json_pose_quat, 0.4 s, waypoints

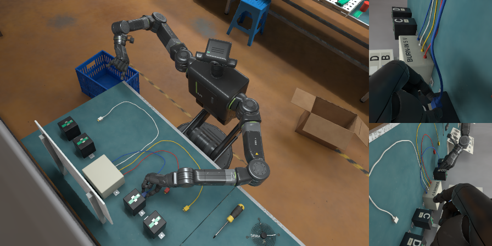R 400 -402 193, 71 0 -71, 1 100 0, 72, tips 15 -12 123, 15 106 124, 6 43 74, -10 40 67, -22 39 60. L 671 160 49, 70 0 -71, -1 100 -1, 6, tips 16 -32 124, 16 -60 125, 6 -45 63, -10 -43 56, -22 -42 51. Base. Camera 943 493 1221, -47 -34 -82, -70 70 11
{"right": {"position": [0.400, -0.402, 0.193], "rotation": [0.383, 0.003, 0.924, 0.000], "gripper": 0.072, "thumb": [0.015, -0.012, 0.123], "index": [0.015, 0.106, 0.124], "middle": [0.006, 0.043, 0.074], "ring": [-0.010, 0.040, 0.067], "little": [-0.022, 0.039, 0.060]}, "left": {"position": [0.671, 0.160, 0.049], "rotation": [0.379, -0.008, 0.925, -0.004], "gripper": 0.006, "thumb": [0.016, -0.032, 0.124], "index": [0.016, -0.060, 0.125], "middle": [0.006, -0.045, 0.063], "ring": [-0.010, -0.043, 0.056], "little": [-0.022, -0.042, 0.051]}, "base": [0.000, 0.000, 0.000]}

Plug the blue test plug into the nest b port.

{"right": {"position": [0.400, -0.403, 0.193], "little": [-0.021, 0.039, 0.060]}, "left": {"position": [0.676, 0.161, 0.049], "rotation": [0.380, -0.008, 0.925, -0.004], "gripper": 0.000, "thumb": [0.017, -0.046, 0.120], "index": [0.018, -0.047, 0.121], "ring": [-0.010, -0.044, 0.055], "little": [-0.021, -0.041, 0.051]}}
